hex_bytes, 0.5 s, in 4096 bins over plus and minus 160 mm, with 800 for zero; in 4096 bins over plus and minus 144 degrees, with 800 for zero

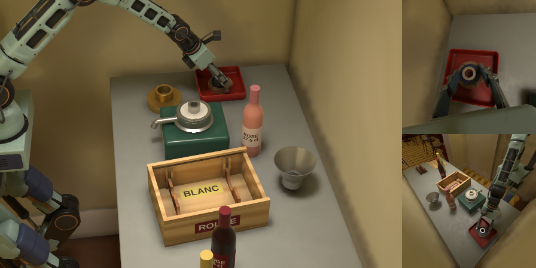R 70 1327 1731, 49 83 26, 47 0 -88, 57. Base. Camera 1373, 0 67 74, 100 -1 0

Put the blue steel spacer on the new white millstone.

8E48B45777F57E9811A7E800800800
